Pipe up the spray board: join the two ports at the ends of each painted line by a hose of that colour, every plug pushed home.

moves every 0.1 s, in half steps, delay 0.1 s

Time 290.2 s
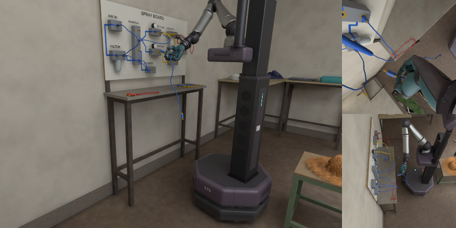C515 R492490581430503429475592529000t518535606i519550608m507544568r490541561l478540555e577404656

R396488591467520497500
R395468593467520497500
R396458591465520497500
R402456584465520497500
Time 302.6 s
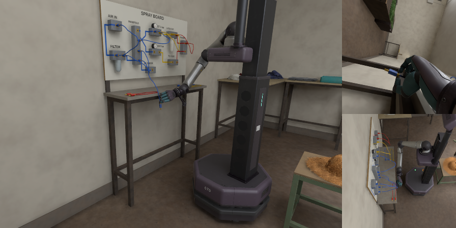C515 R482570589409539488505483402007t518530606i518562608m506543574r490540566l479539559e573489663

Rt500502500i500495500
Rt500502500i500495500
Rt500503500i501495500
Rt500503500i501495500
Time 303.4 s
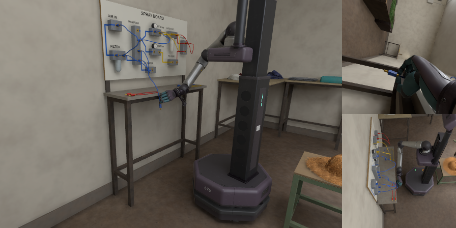C515 R482570589409539488505483402000t518535607i519554608m506543574r490540566l479539559e573489663

Rt501510496i502491495l501500497
R502498499m500500497r500500497
R504496499t501509496i502491495m500500497r500500497l501501498
R507490496t500506497i500494497m500500497l500500498
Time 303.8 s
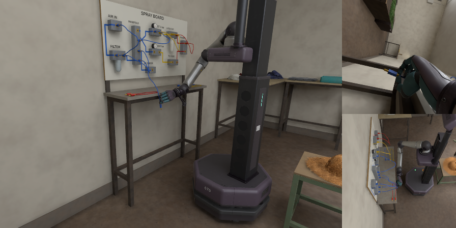C515 R482570589409539488505483402000t518536606i520552607m506543571r490540562l479539556e573489663

R512486492t500504498i500496498m500500497r500500497l500500498
R521480482m500500497r500500497l500500498
R529480475m500500497l500501498e520498508
R528484478m500500497r500501498e515496507
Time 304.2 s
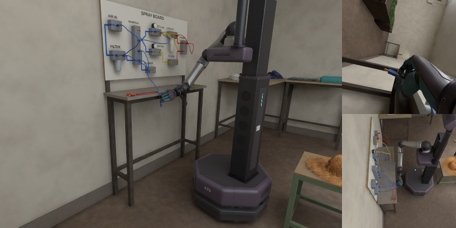C515 R484568588409539488505483402000t517536606i519553608m507544567r490540559l479540553e574488664

R518490485
Rm500501498r500501499l500501499
hold
Rr499501499
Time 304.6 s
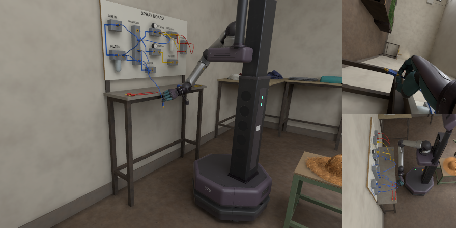C515 R486566586409539488505483402000t517536606i519553608m507544564r490541557l478541552e576488665

hold
R504496499
R509488495508498504500
R516476492514494510500
R527462486525490517500
R539450484533488522500
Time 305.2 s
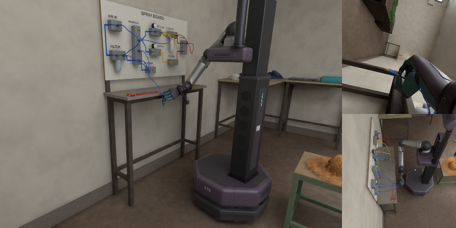C515 R487565585408538489507486401000t517536606i519553608m507545563r490542557l478541552e578488665

R549438488539486527500
R555428494541484528500i501495498r500501499
R557422506542484530500t501506497i501494497
R553420518542484530500t501507497i501493496r500501499l500500499
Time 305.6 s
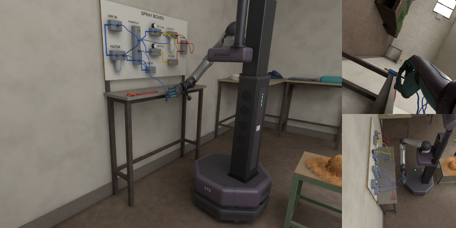C515 R494556583405528488514506401000t517535606i519553608m507545563r490542557l478541552e587486669

R545422533542484530500t501508496i502492495
R535424545542484530500t501509496m500501499
R523428555542484530500
R511432564542484530500t501505498i499495498
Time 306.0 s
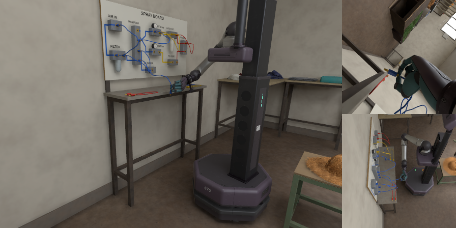C515 R500545586402517485519528406000t518536606i520552608m507545563r490543556l478541551e598477673

R501436571541484528500
R492442577541484528500
R483448580544484529500t501506497
R477452580542484530500
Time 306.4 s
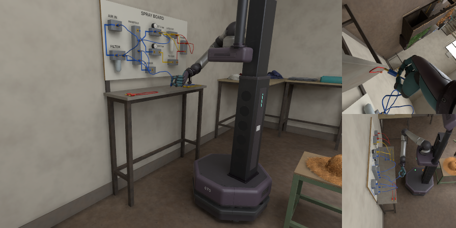C515 R502533598402504478520554418000t517536607i520552608m507545563r490543556l478541551e601460675

R470458580542484530500
R466460579542484530500t501505498m500499501
R460464581542486530500l501500501
R458468580542486530500e497462497
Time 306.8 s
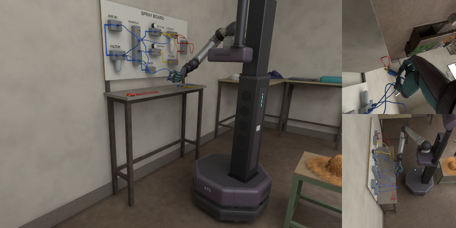C515 R497526610405494470516574435000t517536607i520552608m507545563r490543556l478541551e600447675

R454470581542486530500e492472496
R451474580544486529500e486480496
R447476580544486529500e480486496
R446480576544486529500e480494498
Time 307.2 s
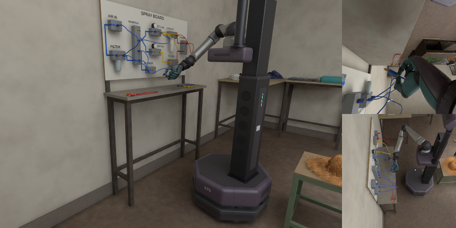C515 R490521623409487460508589455000t517535607i520552608m507545563r490543556l478541551e598442675

R446484569541486528500e474504498
R449488562539486527500e477510500
R456492551533488522500e479516501
R466494537525490519500e485512501
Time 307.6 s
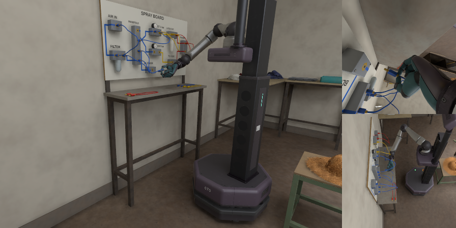C515 R482518634415484450496597476000t517535607i520552608m507545563r490543556l478541551e595441674

R478496522517494511500e487510500
hold
hold
hold
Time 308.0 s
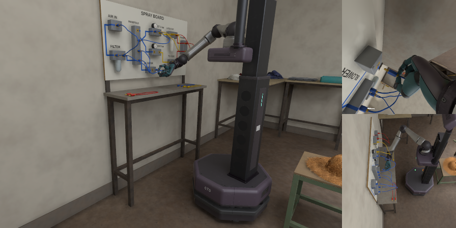C515 R478518638419483444489598486000t517535607i520552608m507545563r490543556l478541551e593443674

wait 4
R501500497
hold
hold
R492500503497494497500
R486502507496488495500
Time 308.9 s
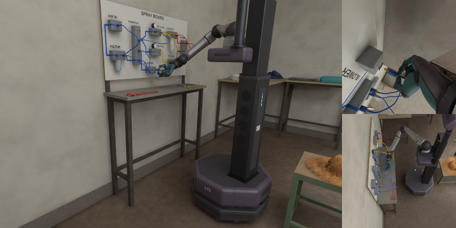C515 R477518638419483444489599487000t517535607i520552608m507545563r490543556l478541551e592443674

R480502511496488495500
R482502510
R486500509
R489500510
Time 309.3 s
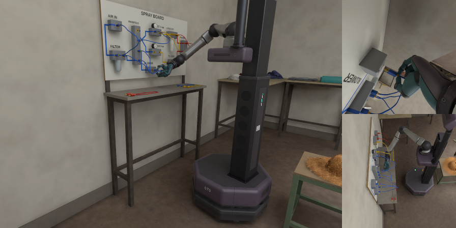C515 R474518640422484440492598485000t517535607i520552608m507545563r490543556l478541551e587441674

R491500510
R492500509
R492498509
R495498510
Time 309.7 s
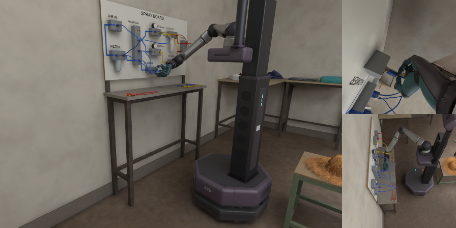C515 R473518641422484440492598485000t517535607i520552608m507545563r490543556l478541551e585442673

Rt501506497
Rt501507497i500493496
R498500505500500500500t502508496i501493495
Rt502509496i502492495m500501499l500500499
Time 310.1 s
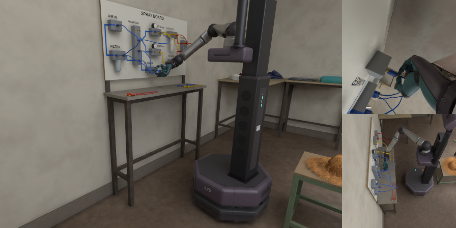C515 R472518642422484439492598484000t516536607i519552608m507544563r490543556l478541551e584442673

Rt502510495i502491494
R499498504i501490494
Rt502510495
R499496504499502498500t503513493i502488492m500499501l500500501
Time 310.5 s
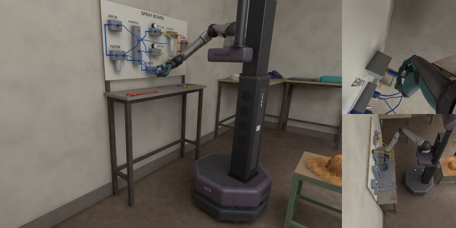C515 R472519642422484439492598484000t516536606i519552608m507545563r490543556l478541551e584442673

R498496505494508494500t504519488i504482487r500500501
R496496508489516487500t505521486i505481485
R494496513485522482500r500501500l501500500
R491494516485522482500m500501499
